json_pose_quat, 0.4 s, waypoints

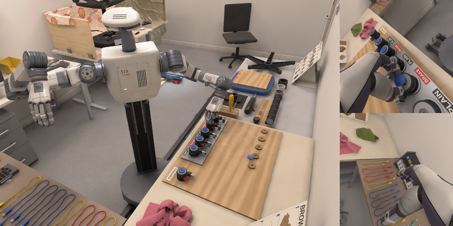R 380 -364 416, 0 0 -100, 100 0 0, 96, tips 15 -12 123, 21 106 124, 4 106 125, -13 107 122, -28 104 102. L 214 399 96, 0 0 -100, -59 81 0, 23, tips 15 -28 124, 24 -66 125, 6 -65 124, -10 -43 56, -22 -42 51. Base. Camera 1268 -71 959, -80 17 -58, 25 97 -5
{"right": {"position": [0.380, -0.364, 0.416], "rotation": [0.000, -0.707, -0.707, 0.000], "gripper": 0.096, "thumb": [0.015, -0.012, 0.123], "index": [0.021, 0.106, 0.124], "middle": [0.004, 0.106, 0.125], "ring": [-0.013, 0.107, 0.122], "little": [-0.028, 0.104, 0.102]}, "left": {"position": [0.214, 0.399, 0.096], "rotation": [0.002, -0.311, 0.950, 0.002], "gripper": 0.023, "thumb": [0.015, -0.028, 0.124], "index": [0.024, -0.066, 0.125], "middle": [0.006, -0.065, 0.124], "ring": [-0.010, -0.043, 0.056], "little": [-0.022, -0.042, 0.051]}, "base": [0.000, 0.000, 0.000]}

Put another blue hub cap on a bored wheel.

{"left": {"position": [0.214, 0.399, 0.090], "rotation": [-0.010, -0.311, 0.950, 0.010], "gripper": 0.008, "thumb": [0.017, -0.039, 0.122], "index": [0.023, -0.060, 0.124], "middle": [0.006, -0.061, 0.123], "ring": [-0.010, -0.042, 0.056]}}
